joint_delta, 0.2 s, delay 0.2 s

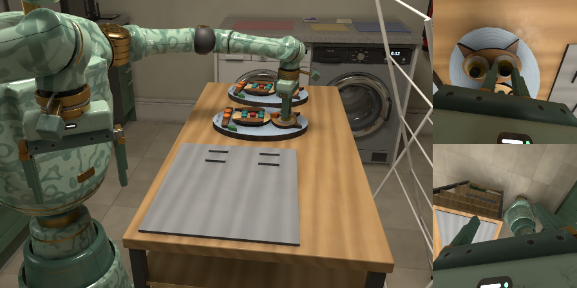R joints 128 52 -103 99 -112 121 -135, 481 -284 267, 1 0 -100, -65 -76 0, 110. L joints 83 69 -77 64 119 -105 32, 493 580 66, 0 0 -100, 8 -100 0, 28. Torso joints 304. Base. Camera 912 -630 594, -44 77 -45, 87 49 -2

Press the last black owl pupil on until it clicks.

L522503505504514463518500 B500500500
